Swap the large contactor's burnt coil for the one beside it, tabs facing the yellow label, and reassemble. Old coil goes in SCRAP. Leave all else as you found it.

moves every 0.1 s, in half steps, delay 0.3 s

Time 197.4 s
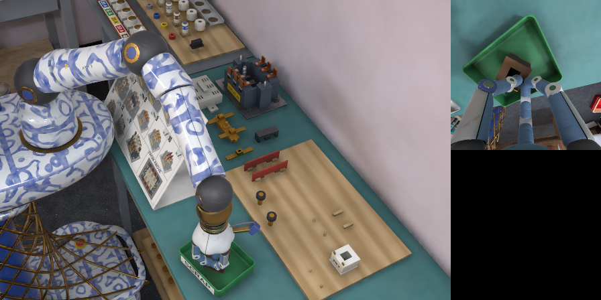C547 R505772423502600502464502407002t500485646i505503646m495503646e466672484

hold
R500500500
R500502500
R500504500
R500498500
hold
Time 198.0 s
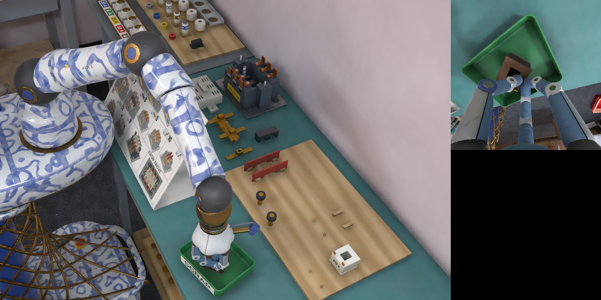C547 R505773423502600502464503407002t500485645i505503646m495503646e466672483

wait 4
R499500502
Rt500516491i479488483m520489484
Rt500507497i495497494m505497494
Rt500499501i508505500m492505500
R500500500t500497501i510506500m491506501
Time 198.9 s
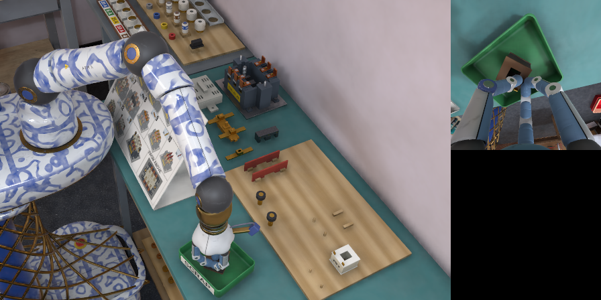C547 R505773423502600502464503407002t500485645i505503646m495503646e466672483

Rt500497502i509505502m492505502
Rt500497501i505503501
Rt500497502
hold
R500498500t500497501
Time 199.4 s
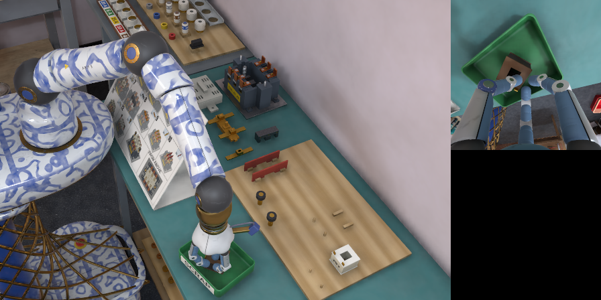C547 R505772423502600502464503407016t500484646i514508646m486508646e466672483

R500496500t500496501
R500492500
R500486500t500501500
R501478503
R503472508
R512466522500494500500
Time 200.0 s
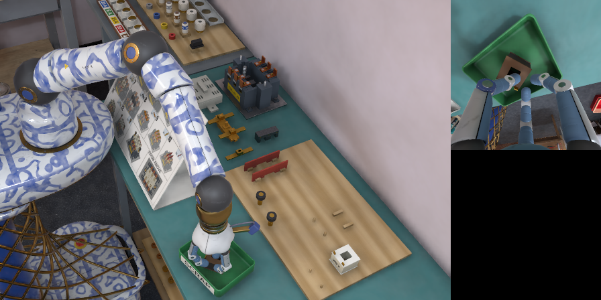C547 R505771423502600502464503407020t500480647i515509646m485509646e466671484

R524464540500486500500
R541476567502478501500
R556488589502472501500
R564498601501466503500
R566502608501464503500
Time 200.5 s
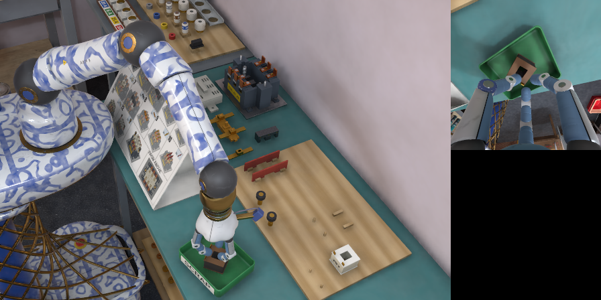C547 R509763430502600502471503404019t500482647i515509646m485509647e465666490

R566502608504466502500
R567502608504466502500
R567504608504464502500
R567504608504464500500
R566504606504466500500
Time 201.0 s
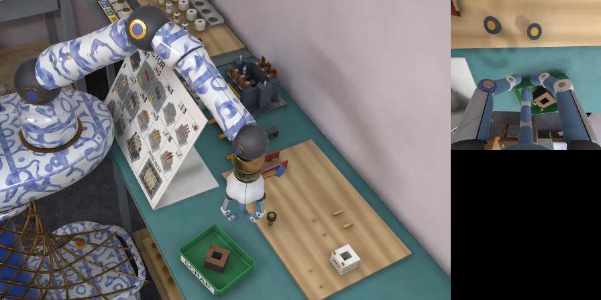C547 R525763457499600504501504400019t500482647i515509646m485509647e468668502

R566502608504466500500
R563504604504466500500
R558504596504468500500
R545502573503476499500
R531502550503484499500
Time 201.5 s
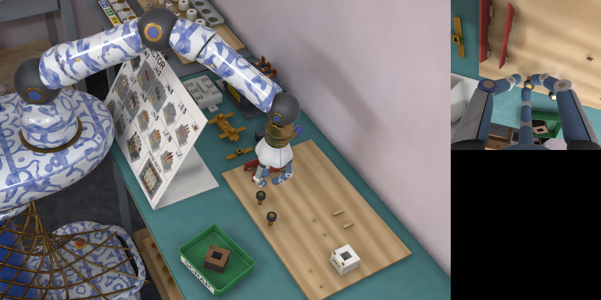C547 R543764486497600506533507406019t500482647i515509646m485509647e473677511

R515500526503492499500
hold
R500500500
hold
hold
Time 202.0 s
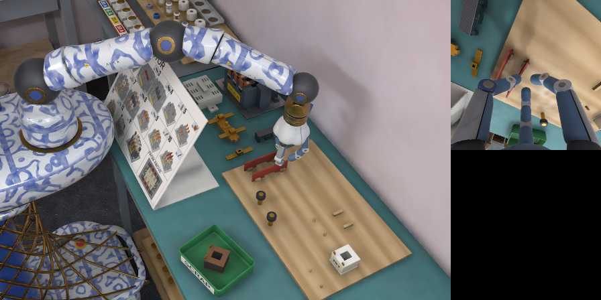C547 R551764501496600507548509413019t500482647i515509646m485509647e476685512

B500497500
B500490500
B499482500
B498475500
B498468500
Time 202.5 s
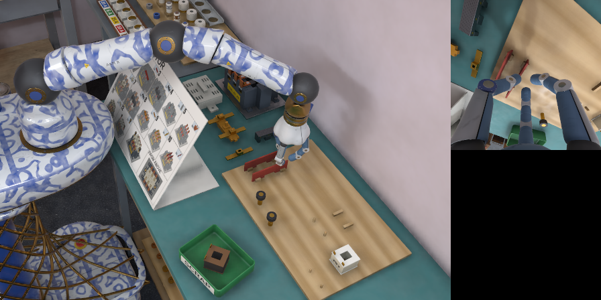C547 R552764500496600508548508413019t500482647i515509646m485509647e477684511

B498462500
B498457500
B498452500
B497449501
B497446501
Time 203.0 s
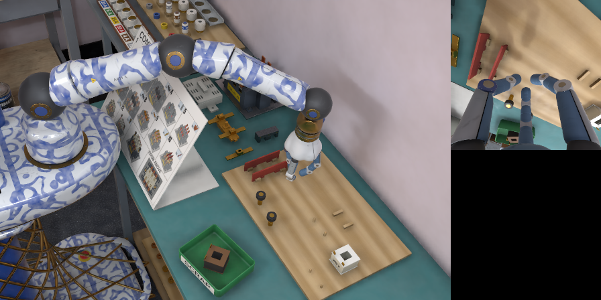C547 R560764483496600508548509413019t500482647i515509646m485509647e484684495

B497445500
B497445500
B497446500
B498448500
B498451500
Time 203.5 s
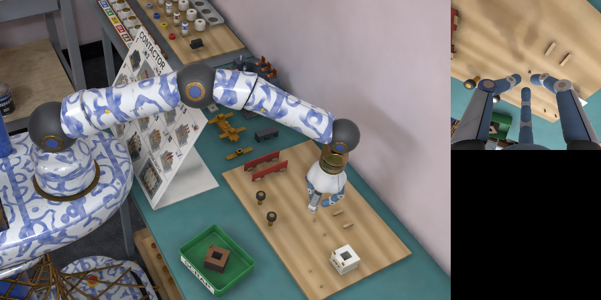C547 R572764457496600508548509413019t500482647i515509646m485509647e496684469

B498455500
B498460500
B498466500
B498473500
B499480500
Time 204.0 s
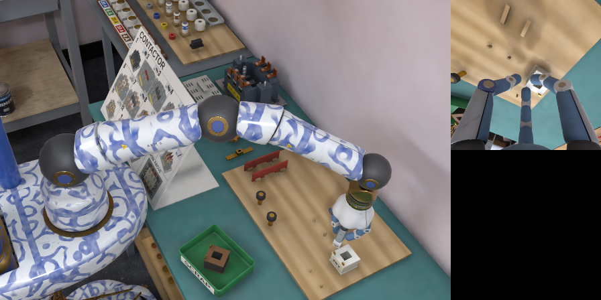C547 R582764434496600508548509413019t500482647i515509646m485509647e507684446

B499487500
hold
hold
hold
hold
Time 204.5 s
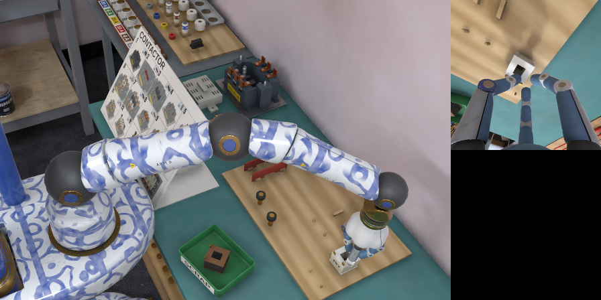C547 R586764425496600508548509413019t500482647i515509646m485509647e511684437

hold
hold
hold
R502514494t500501499
R506528492
R505534493
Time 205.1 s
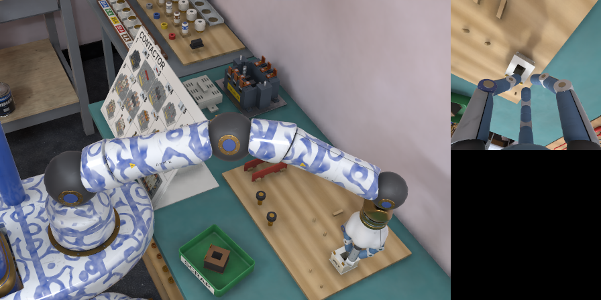C547 R586764426496600508548509413019t500482647i515509646m485509647e511684437

R501530498
R500516500
R500506500
Rt500500501
hold
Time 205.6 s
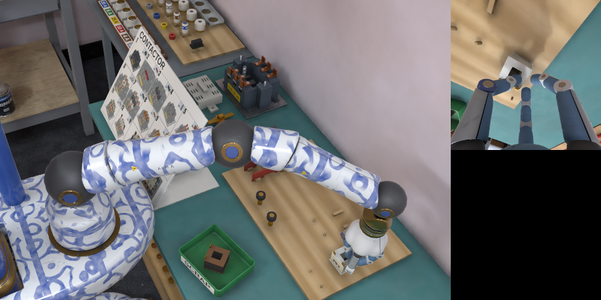C547 R587771425496600508548509413018t500483646i515509646m485509647e512689436

Rt500501501i498499500m502498500
Rt500505500i496498500m504497500
Rt500505500i496498500
Rt500505500i496497500m505498500
R500502500t500506500i496497500m505497500
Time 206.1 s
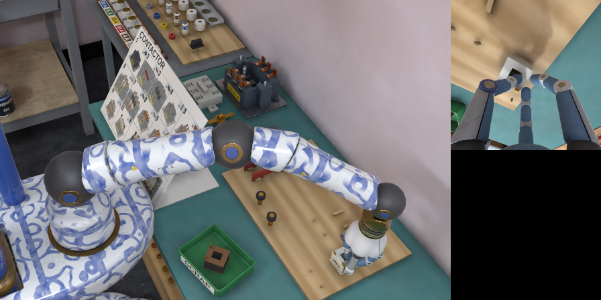C547 R587771425496600508548509413014t500485647i513508647m487508647e512689436

Rt500506500i496497500m500499500
Rt500502499i498498499m502498499
Rt500510493i487491491m513491491
Rt500519488i476485482m524485482
Rt500526483i472482475m529481475
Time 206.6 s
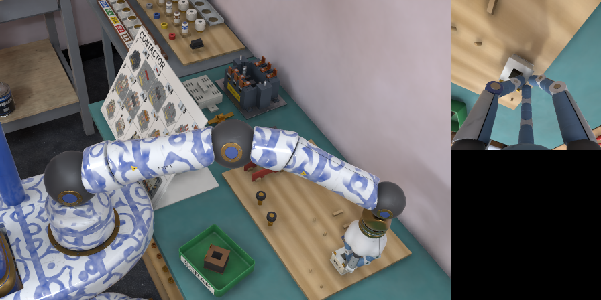C547 R587770425496600508548509413008t500490648i510507648m490507647e512688436

Rm526482476
Ri475482477m525482477
hold
R498494499501500503500
R497480503503500503500
R497462512504502502500
R496450526
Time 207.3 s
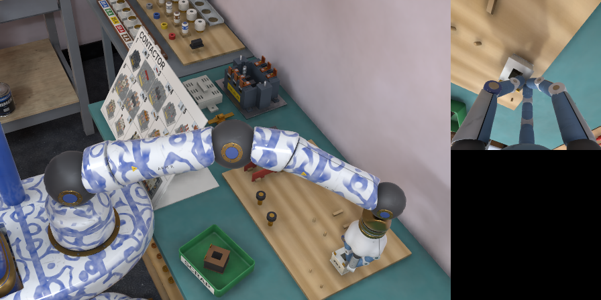C547 R587770425495600508548510413002t500489647i505507645m495507645e512689436

R488454556
R482466584
R480478604500498500500
R477488612
R479492608
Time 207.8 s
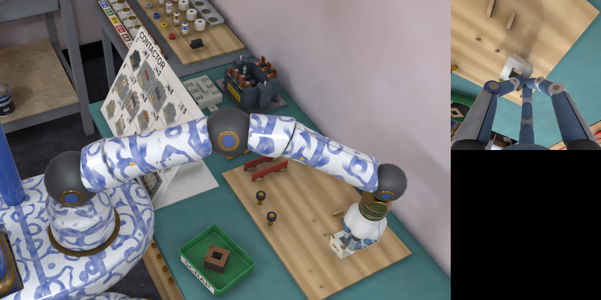C547 R584761436495599510547511413002t500488647i505506645m495506645e509681442

R481492596
R485494572
R491494548
R494496524502500501500
hold
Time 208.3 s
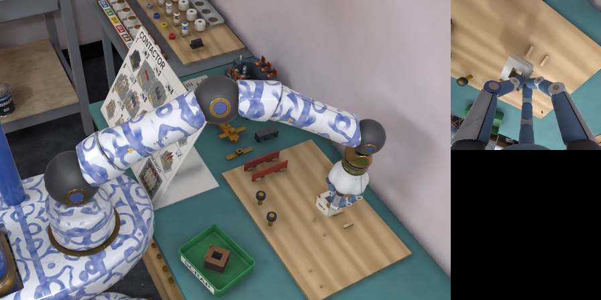C547 R579759462495599509548511413002t500488647i505506645m495506645e503675456

R500498500
hold
hold
B500504500
B501512500
B501521500
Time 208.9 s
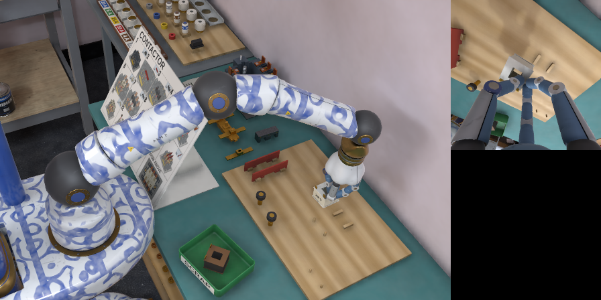C547 R578758465494599510548511413002t500488647i505506645m495506645e503675457

B502530500
B502537500
B502543500
B503548500
B503553500
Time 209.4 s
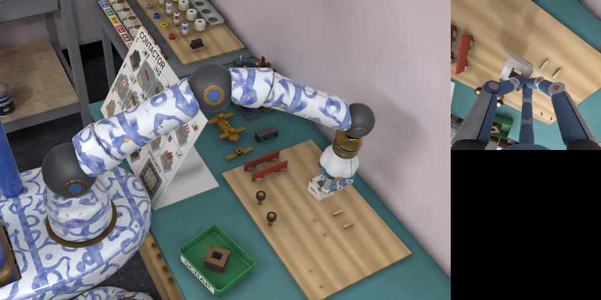C547 R574758474494599510548512413002t500488647i505506645m495506645e498675468

B503557500
B503558500
B504559500
B504558500
B503556500
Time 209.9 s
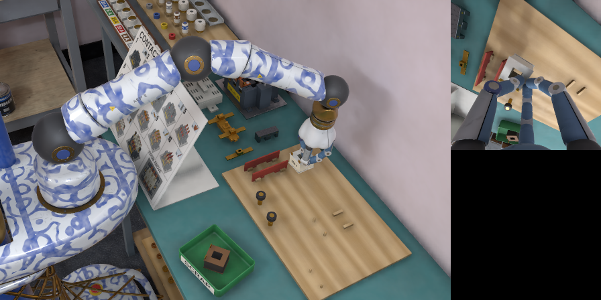C547 R562758500494599510548511413002t500488647i505506645m495506645e486675494

R498498499 B502552500
B502547500
B503541500
B502535500
B502527500
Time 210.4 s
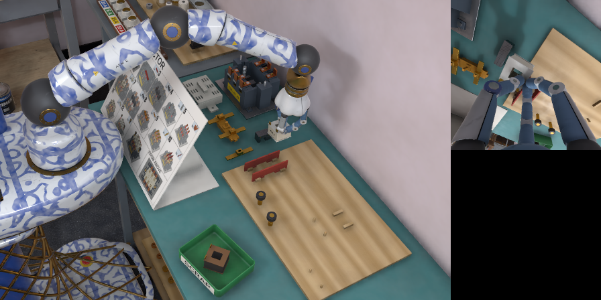C547 R550758526494599510548511413002t500488647i505506645m495506645e474675520

B501519500
B501510500
hold
hold
hold
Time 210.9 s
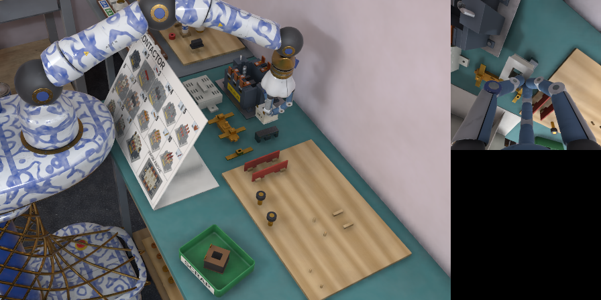C547 R544758540494599510548511413002t500488647i505506645m495506645e469675532

hold
hold
hold
R500482500
R500466500
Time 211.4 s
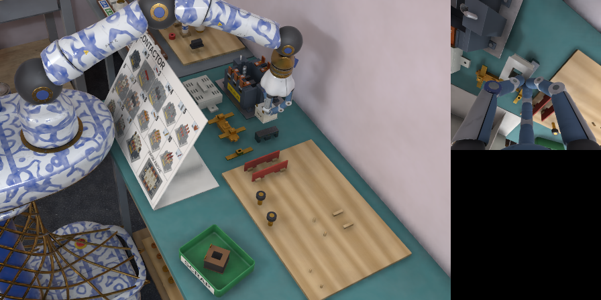C547 R544758540494599510548511413002t500488647i505506645m495506645e469675532

R498450504
R497444512
R492446536502500501500
R486456564503500503500
R483468588503500503500
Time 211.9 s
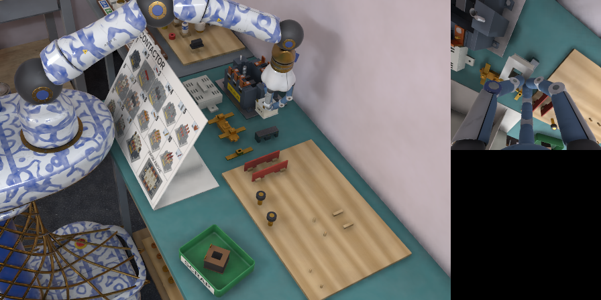C547 R544751541495599510548511413002t500488647i505506645m495506645e467672532

R480478600505500504500
R478486606
R478492604506498502500
R480502594506498502500
R484514574
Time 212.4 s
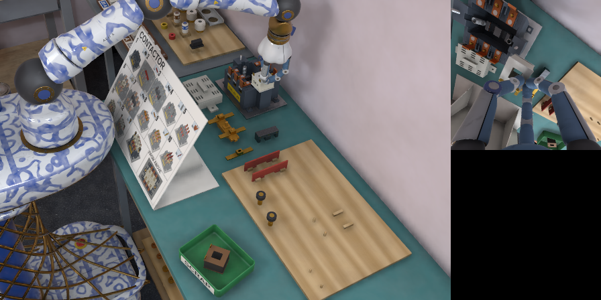C547 R539741561492599512548515413002t500488647i505506645m495506645e465673539

R490524546
R495526522502500501500
R498516506
R500504500
hold
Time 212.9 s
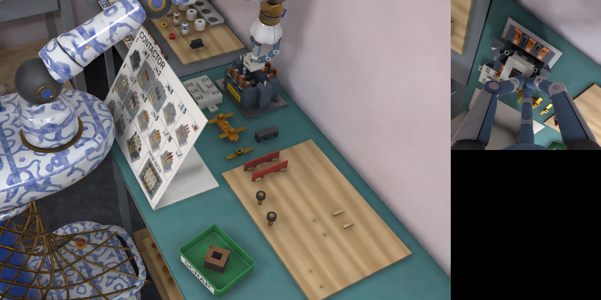C547 R535745580491599514548517414002t500488647i505506645m495506645e464678546

hold
R500514500502500501500
R500528500
R503540499
R501546498
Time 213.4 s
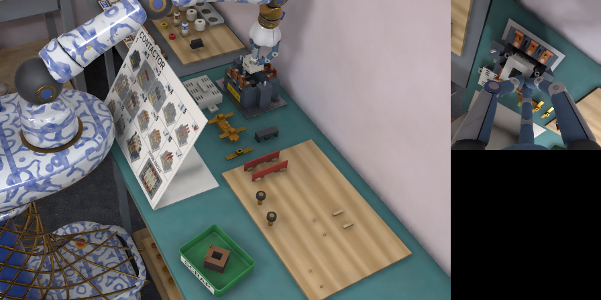C547 R535747581490598515548518414002t500488647i505506645m495506645e464678546

R500544500
R500534500
R498520499
hold
hold
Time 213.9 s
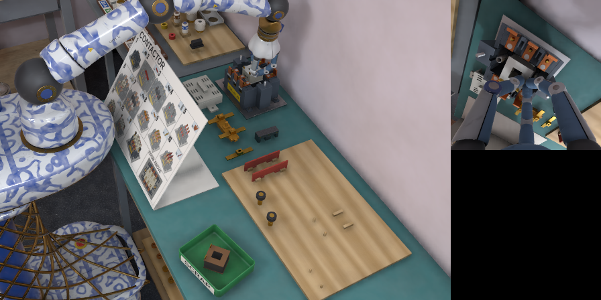C547 R535759581490598515548518414002t500488647i505506645m495506645e466682547

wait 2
R501500498
R501502498
R499502497
R498502499
R500504500
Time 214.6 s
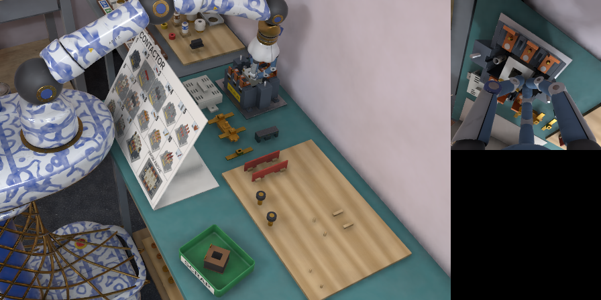C547 R535760581490598515548518414002t500488647i505506645m495506645e466682547

R500506500
R500506500
R498506499
R500506500
R500506500
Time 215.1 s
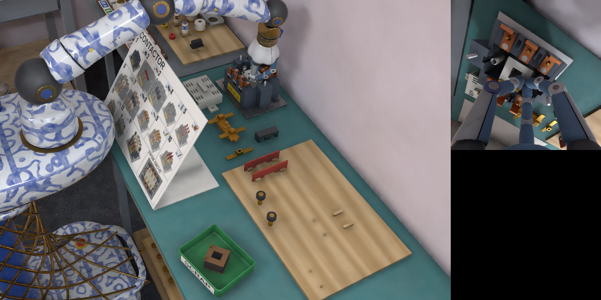C547 R535762581490598515548518414002t500488647i505506645m495506645e466683547

R500506500
R498508499
R498508499
R500506500
R500506500
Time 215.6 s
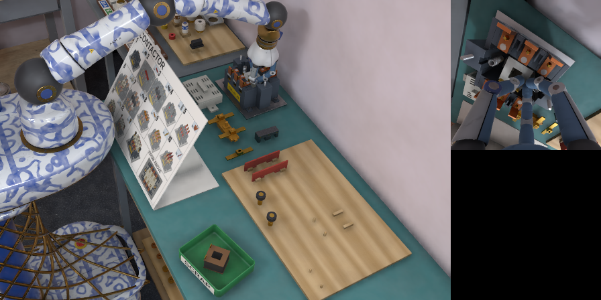C547 R535764581490598515548518414002t500488647i505506645m495506645e466683547

R501506498
hold
hold
hold
Rt500524484i478484480m522484480
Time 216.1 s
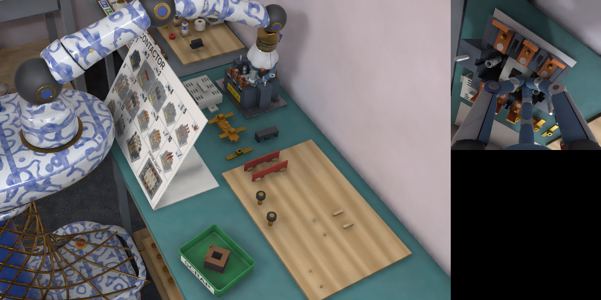C547 R535766581490598515548518414002t500488647i505506645m495506645e466684547

Rt500514492i488491491m512490491
Rt500502498i502498500m498498500
Rt500497499i507502502m492502502
Ri508502502m491502502
Rt500497500i509502502m491502502
Rt500499501i510502503m490502503
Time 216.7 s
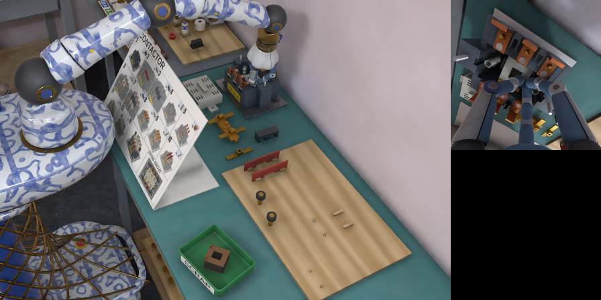C547 R535766580490598515548518414003t500487647i506506645m494506645e466684547

Ri512502503m489502503
Rt500501500i513502504m487502504
Ri514502504m486501504
R499500502i515502504m485501504
R499498502i516502504m484501504
R497494501i517501504m483501504
R497490503i517500504
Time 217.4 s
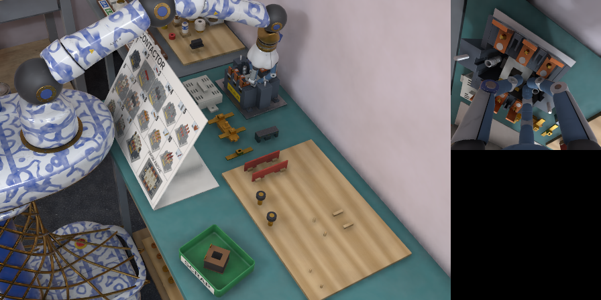C547 R535765580490598515548518414007t500486647i507507645m493507645e466684547

R496482505i516499504m484499504
R496474509m486498503
R497462507i509498502m489497502
R499444502501498498500i503499501m497499501
R500440489502480496500i493500499m508500499
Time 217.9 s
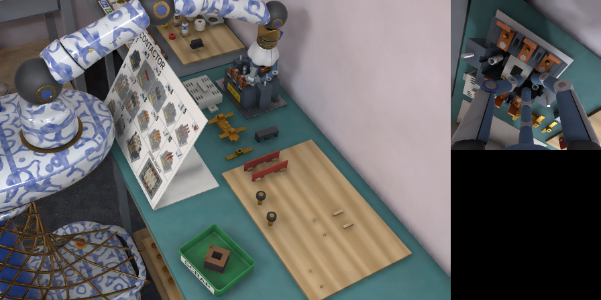C547 R535761581490598515548518414023t500486647i521508649m479508648e466682547

R503452477501450492500i489500498m511500498
R506472466500428489500i490500498m510500498
R506486459501418487500i494499498
R504496458501416487500
R506502459499414487500m501500499
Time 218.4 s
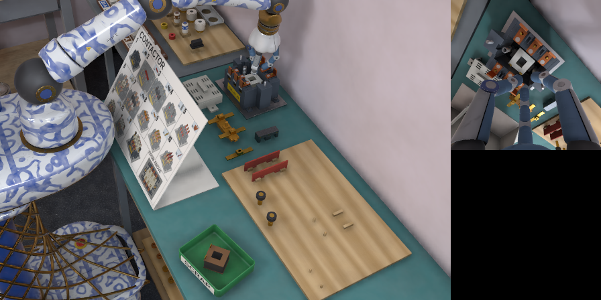C547 R536749577492599513573515434016t500486647i515508648m485507648e464676544

R507506457498412488500e499488487
R507508457498412490500
R506510459498412490500
R504514458497412492500
R504516458497412492500
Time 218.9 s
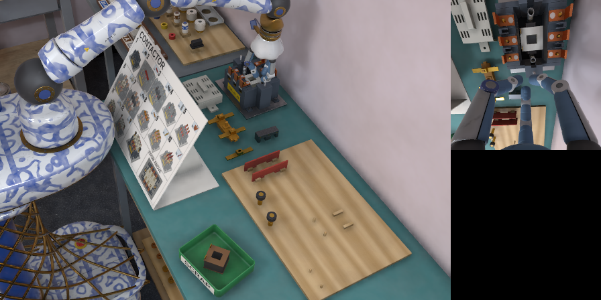C547 R538750566495600508600505507013t500486647i513507647m487507646e464672539

R507520457496414494500
R506526459494412493500
R506530459493412495500
R504532458494412498500
R504536458494412498500
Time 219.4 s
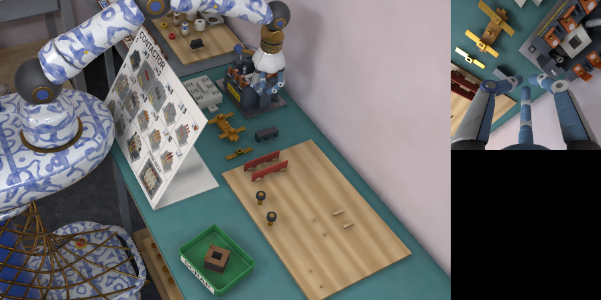C547 R539755555498600502564499577013t500486647i513507647m487507646e465670533

R506538459493412497500
R506538459492414499500
R505534461493422501500
R504528469493436501500
R501518481496458500500
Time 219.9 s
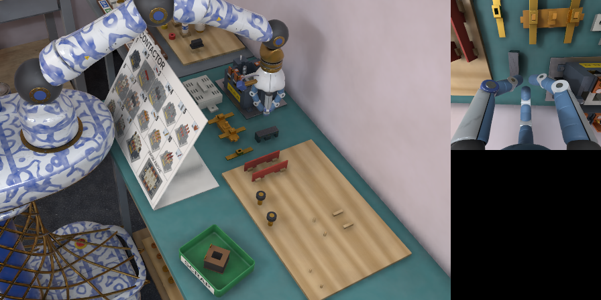C547 R541765543502600496489504599013t500486647i513507647m487507646e468671526

R501508492498480499500
R501500498
hold
hold
hold
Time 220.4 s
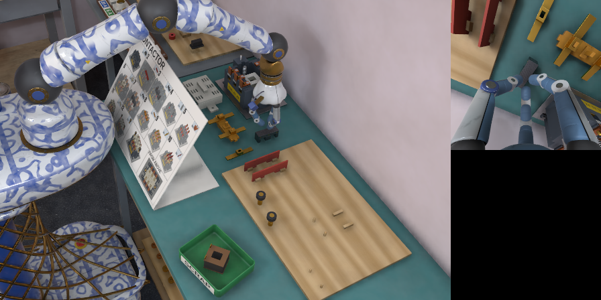C547 R542769539503600494456507590013t500486647i513507647m487507646e469672523

R498502506500502500500t500497500i502502500m498501500
R496506509t500493500i505503500m494503500
R497510507i505503500
R498512504
R500514500
R500516500
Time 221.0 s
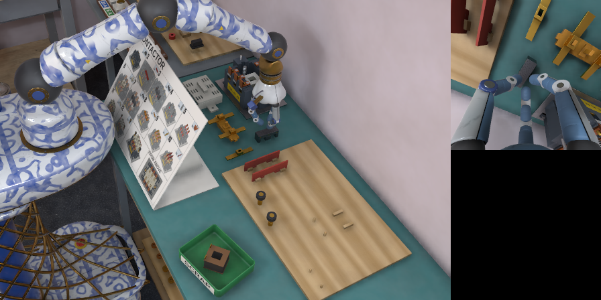C547 R542770540503600494457507590020t500481647i515509647m484509646e469672524

R500514500
R500512500
R500510500
R500510500
hold
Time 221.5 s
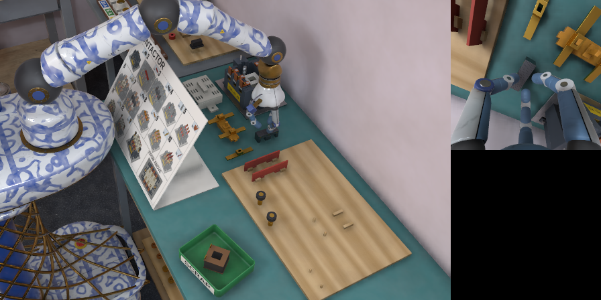C547 R542774540503600494457507590026t500479647i518510647m482510646e470674524

hold
hold
R500502500498500499500t500503500i497498500m502499500
R499502502496500498500t500505500i495497500m504498500
R499502502496500498500t500505500m504498500
R499504502496500498500t500505500i495497500m504498500
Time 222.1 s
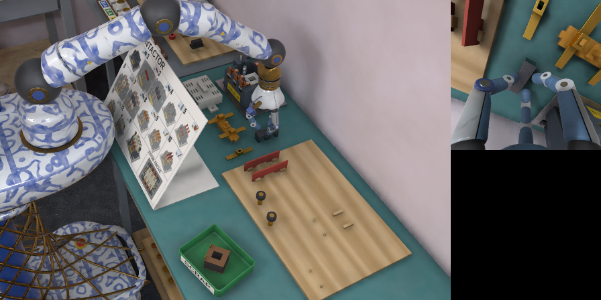C547 R542775540503600494457507590026t500479647i518510647m482510646e471675525

R498504504496500498500t500499500i495497500m504498500
R498504506496500498500i495496500m504497500
R498506504496500498500i494496499m504497500
R499504502496500498500i494496499m505497500
R499504502496500498500i494496499m505497500
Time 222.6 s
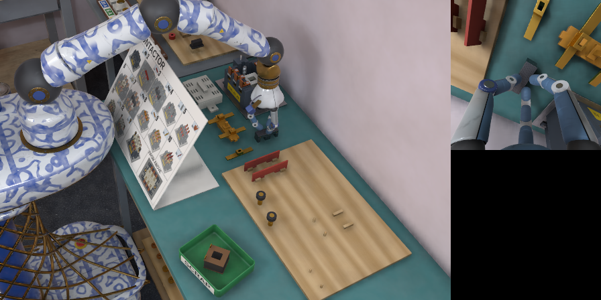C547 R541775541505599490458511590015t500482647i511507647m487508647e470674527

R499504502496500498500m505497499
Rm505497499
R500504500t500505498i495496496m505497497
Rt500507497i493495495m506496496
hold
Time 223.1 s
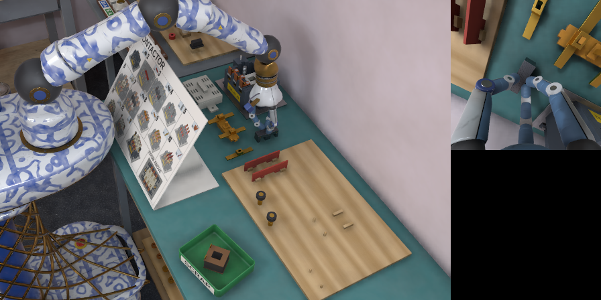C547 R541775541507599486458515589009t500479647i506505648m492505647e469674529

Rt500508497i492494495m507495495
Rt500513495i486490490m514491491
Rt500518491i480487484m519488485
Rt500519491m519488485
R501504498
Ri480487485
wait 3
R501502498
R501500498
R501498498
R501494498
R500488500
R500484500
R500488500
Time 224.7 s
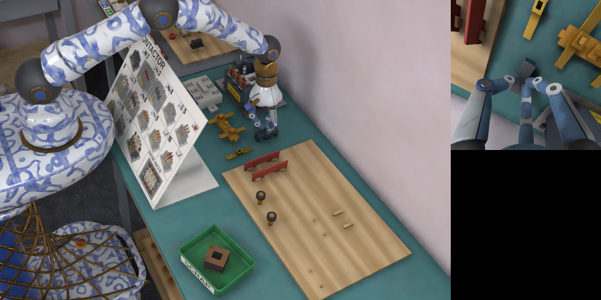C547 R541775541507599486458515589007t500480647i505505647m494505646e469674529

R500494500
hold
hold
R500482500
R500466500
R498446504500496500500
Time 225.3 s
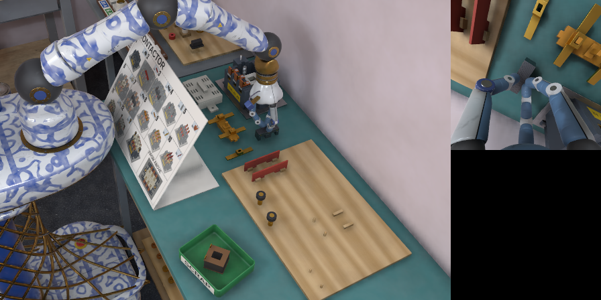C547 R541773541507599486458515589007t500480647i505505647m494505646e469673528

R496432509499490502500
R494426526501472503500
R489430543503452503500
R485440557502440505500
R483450560502436505500
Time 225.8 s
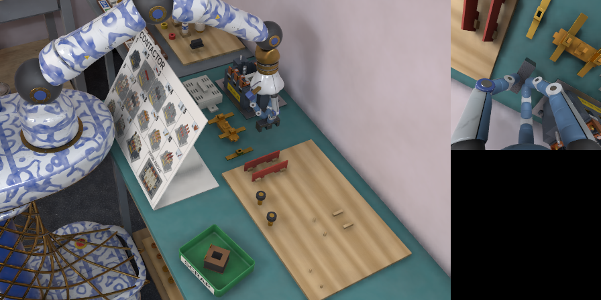C547 R541761542507599487453515587007t500480647i505505647m494505646e465666527

R485462561503434503500
R483468560504434502500
R483476560502434501500
R483482560502434501500
R484486558503434499500e494496508
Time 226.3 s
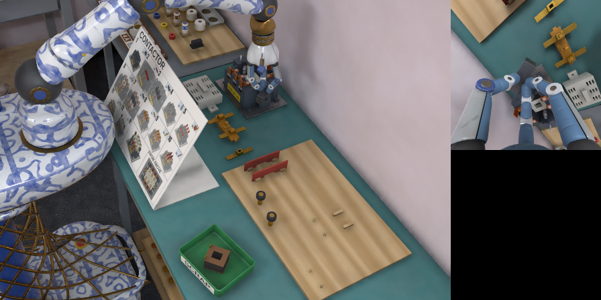C547 R537747558509599494413511548007t500480647i505505647m494505646e461661527

R484490558503434499500
R483496560502434496500
R484502558502436496500
R485514550502444496500
R489528543502454496500
